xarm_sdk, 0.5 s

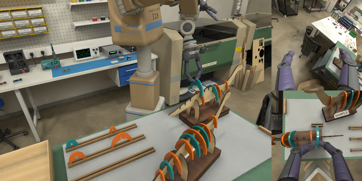R 357 -318 239, 25 -32 -91, -75 -67 3, 0, tips 0 -7 145, 0 9 146. L 425 294 437, 78 -35 -52, -12 -90 43, 126, tips 0 75 146, 0 -74 147. Base. Camera 381 -1117 619, -33 81 -49, 94 35 -6
right.set_servo_cartesian([356.9, -318.1, 238.8, 178.3, -24.1, -47.5])
right.set_gripper_position(0)
right.move_thumb(0.0, -6.5, 145.2)
right.move_index(0.0, 9.3, 146.0)
left.set_servo_cartesian([424.7, 294.0, 437.2, 140.6, -47.7, 23.6])
left.set_gripper_position(850)
left.move_thumb(0.0, 74.6, 146.0)
left.move_index(0.0, -74.1, 146.5)
base.move(0.0, 0.0, 0.0)

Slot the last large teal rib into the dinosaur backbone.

right.set_servo_cartesian([390.2, -280.5, 216.7, 178.5, -26.2, -42.2])
right.move_thumb(0.0, 15.4, 132.2)
right.move_index(0.0, -25.0, 123.8)
left.set_servo_cartesian([424.8, 294.1, 437.2, 140.6, -47.7, 23.6])
